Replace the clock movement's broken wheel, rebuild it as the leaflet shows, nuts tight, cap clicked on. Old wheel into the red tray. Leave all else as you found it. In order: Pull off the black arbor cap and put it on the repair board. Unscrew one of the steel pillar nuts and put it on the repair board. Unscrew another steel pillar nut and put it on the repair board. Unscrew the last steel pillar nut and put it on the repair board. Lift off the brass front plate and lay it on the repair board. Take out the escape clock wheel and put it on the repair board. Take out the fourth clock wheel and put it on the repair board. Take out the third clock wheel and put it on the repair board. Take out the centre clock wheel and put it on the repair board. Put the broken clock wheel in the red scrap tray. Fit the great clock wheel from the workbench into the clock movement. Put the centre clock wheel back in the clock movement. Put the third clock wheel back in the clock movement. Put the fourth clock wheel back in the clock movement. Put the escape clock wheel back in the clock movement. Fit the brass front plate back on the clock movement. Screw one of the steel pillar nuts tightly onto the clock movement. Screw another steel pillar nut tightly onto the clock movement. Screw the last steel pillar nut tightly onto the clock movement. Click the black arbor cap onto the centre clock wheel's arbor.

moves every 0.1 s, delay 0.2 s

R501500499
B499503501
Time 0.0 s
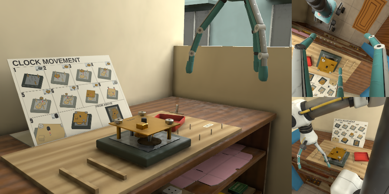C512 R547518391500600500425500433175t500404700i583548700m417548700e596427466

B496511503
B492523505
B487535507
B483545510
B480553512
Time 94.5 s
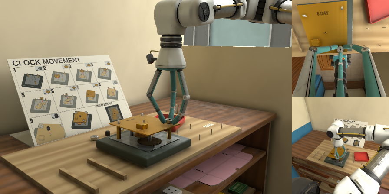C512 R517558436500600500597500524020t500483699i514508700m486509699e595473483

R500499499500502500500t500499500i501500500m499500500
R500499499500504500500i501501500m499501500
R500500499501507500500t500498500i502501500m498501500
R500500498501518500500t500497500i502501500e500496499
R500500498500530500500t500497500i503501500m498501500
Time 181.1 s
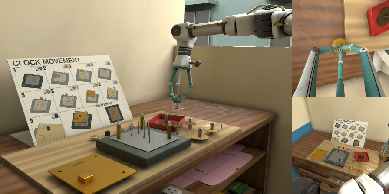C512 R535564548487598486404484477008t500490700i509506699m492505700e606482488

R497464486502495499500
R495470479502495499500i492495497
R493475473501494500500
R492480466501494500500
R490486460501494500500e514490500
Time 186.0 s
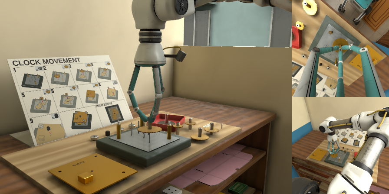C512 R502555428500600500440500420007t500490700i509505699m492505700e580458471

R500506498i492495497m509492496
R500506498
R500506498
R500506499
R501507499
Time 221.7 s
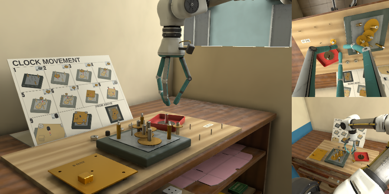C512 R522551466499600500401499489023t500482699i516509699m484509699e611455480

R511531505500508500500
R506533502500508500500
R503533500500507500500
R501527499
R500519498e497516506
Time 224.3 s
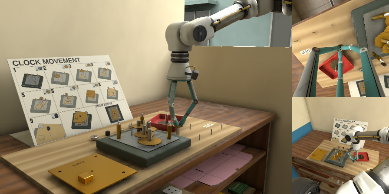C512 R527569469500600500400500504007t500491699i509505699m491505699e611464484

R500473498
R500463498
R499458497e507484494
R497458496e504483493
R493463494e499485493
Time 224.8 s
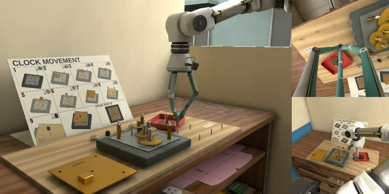C512 R527559469500600500400500504007t500491699i509505699m491505699e614460483

R488467491e493487493
R484474487e486488492
R478478484
R473484480
R467488477
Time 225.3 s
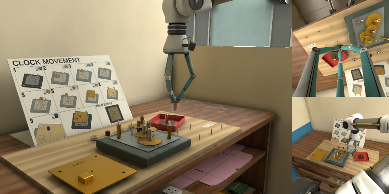C512 R522546466500600500400500504007t500491699i509505699m491505699e611453479

R460493472
R453496467e451496483
R448498463e446497479
R447500463e446499477
R452502466
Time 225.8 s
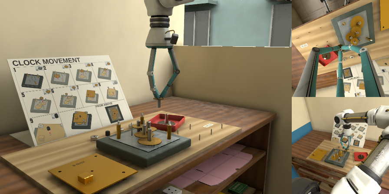C512 R506543455500600500400500504007t500491699i509505699m491505699e593451473

R459504471
R471510479
R482515486
R491517493i491496497
R497514497
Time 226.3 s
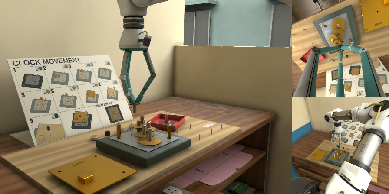C512 R490546444501600500400501504007t500491699i509505699m491505699e577453466

R499509498
R500504498501500501500
hold
hold
R501499499
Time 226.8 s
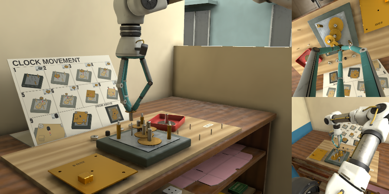C512 R489550443500600500400500504007t500491699i509506699m491505699e575455466

hold
hold
hold
R501502498
R501504498
R502506498e498502500
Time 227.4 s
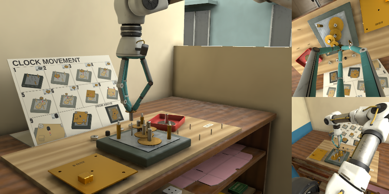C512 R489550443500600501400500504007t500491699i509506699m491505699e576455466

R501506499e497503500
R501506499e498502500
R500506498
R500506498
R500507498
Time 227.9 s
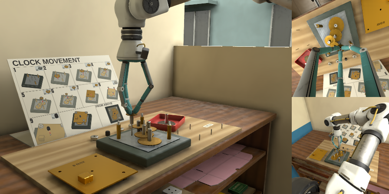C512 R489553443500600500400500504007t500491699i509506699m491505699e575455466

R500507499i492495497m509496497
R501507499
R501506499
R501506499
R500507499
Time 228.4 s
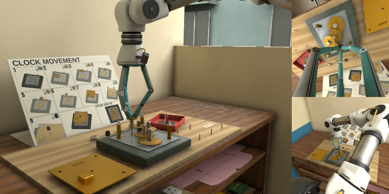C512 R490556443500600501400500504007t500491699i509505699m491506699e575456467

R500507499
R500507498
R500506498
R500507498
R500507499
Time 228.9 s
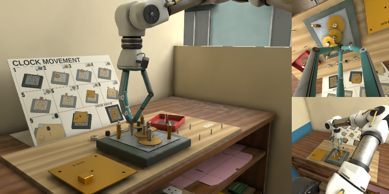C512 R490559443500600500400500504007t500491699i509505699m491506699e574458467

R500507499
R500505499
R501503498
hold
hold
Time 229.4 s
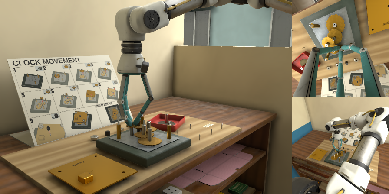C512 R489562444500600501400500504007t500491699i509505699m491506699e574459467

R500500499
hold
Rt500505498i491496496m509494496
R500500498500501500500t500503499i495498498m504497498
R500500498500502500500t500501500i500500501m500500501
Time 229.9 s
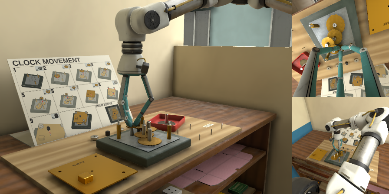C512 R490562444500600501400500504007t500491699i509505699m491506699e574460467

R500500498500503500500t500499500i501501500m499501500
R500500499500503500500t500498500i502501500m499501500
R500499499500503500500t500498500m498501500
R500498499t500497500i503501500m498502500
R500494499t500490500i508505500m491505500e500498499
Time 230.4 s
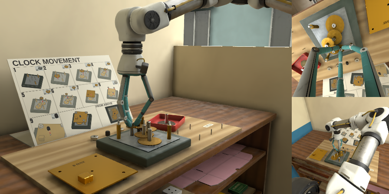C512 R490562443500600500400500507011t500489699i511506699m490507699e574460467

R500488499t500486500i512507500m487507500e502494498
R500480498500502500500t500483500i514509500m485508500e502490496
R500472497500504500500t500483500i515509500m485508500
R498469492500507500500t500483500i515509500m485508500
R496472484500508500500t500483500i516509500m484508500
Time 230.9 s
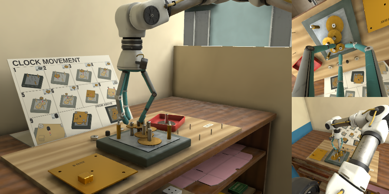C512 R489557443499600500400499510050t500469699i527516699m473516699e575456466

R491479472500510499500t500482500i516509500m484509500
R487487460500512499500t500482500i516509500m484509500e480490478
R484493450500514500500t500483500i516509500m485509500e473490472
R482497444500515500500t500483500i515509500m485509500e472491469
R482499441500515500500t500483500i515509500m485509500e471494468
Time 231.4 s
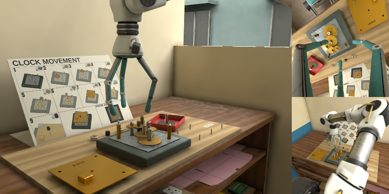C512 R486549432500600500403500524107t500440699i551530700m448530700e570451459

R481500441500515500500t500483500i515509500m484509500e470496466
R481500442500515500500t500483500i515509500m485509500e471497465
R482499443500515500500t500483500i515508500m485509500e473497464
R484500447500514501500t500487500i512506500m489506500
R486503454500512501500
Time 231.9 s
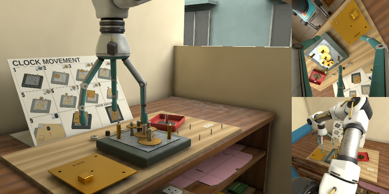C512 R478549409500600500410500544164t500412700i576544700m423544700e558448445

R488508462500511501500
R490514468500510500500
R492522474500509500500e483510481
R494530480500509500500e484512483
R496535487500509500500
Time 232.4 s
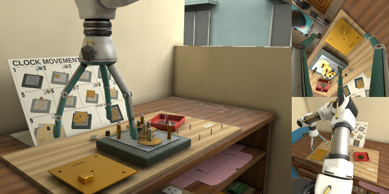C512 R473553394500600501419500558175t500405700i583548700m417548700e550450434

R498537492500509501500
R499534496500508501500
R501527498
R501517498
R501509499
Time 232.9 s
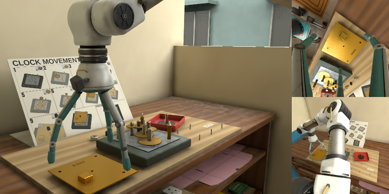C512 R472566390500600501426500567175t500405700i583547700m417548700e545455430

hold
hold
hold
R500505500
R499510500
R499517500
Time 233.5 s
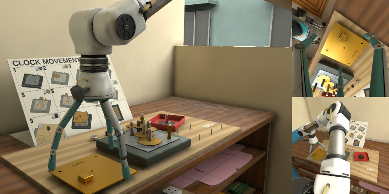C512 R472569390500600501426499568175t500405700i583547700m417548700e545456430

R499520500
R500518499e494518506
R500514499500500500500e497517509
hold
hold
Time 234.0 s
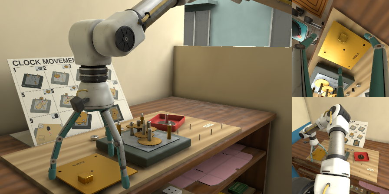C512 R472576391500600501426500568175t500405700i583547700m417548700e543461432

hold
hold
Rt500505500i496498500m504498500
hold
Rt500505500i496498500
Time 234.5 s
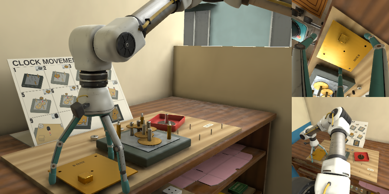C512 R472577391500600500426500567175t500406700i582547700m418547700e543462432

Rt500505500i497498500m503498500
Rt500505500i496498500m503498500
Rt500504500m503498500
Rt500504500i497498500m503498500
Rt500504500i501501500m503498500
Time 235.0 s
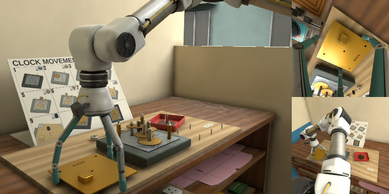C512 R472577391500600500426500567160t500415700i576543700m424543700e543462432

Rt500504500i501501500m499501500
Rt500504500
Rt500504500m499501500
Rt500504500
Rt500504500m500501500
Rt500504500m499501500
Rt500504500
Rt500504500
Rt500504500
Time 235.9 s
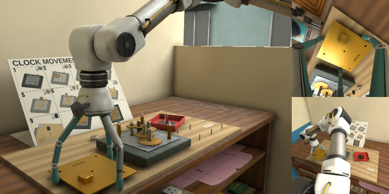C512 R472577391500600500426500567154t500427700i577544700m423545700e543462432

Rt500504500
Rt500504500
Rt500504500
Rt500504500
Rt500503500i496497501m504497501
Rt500508500i488493503m511493503
Rt500514500i480489504m519489504
Rt500517500i478489504m521489504
hold
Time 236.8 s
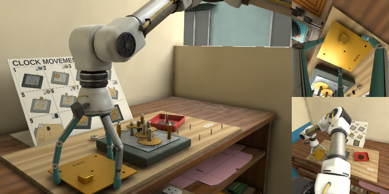C512 R472577390500600500426500567144t500434699i574541701m426542701e543462432

Rt500510500i478492503m522492503
Rt500507500i477492503m523493503
Ri477493503
Rm524494503
Ri477494503
Ri476495503m524495503
Rm523496503
Ri477496503
Rt500506500
hold
Ri476496503m524496503
hold
Rt500509500i470493503m531493504
Rt500514500i462489503m539489504
Rt500514500i461489503m540489504
Ri460489503m541488503
Ri462490503m539490503
Ri463491504m538491504
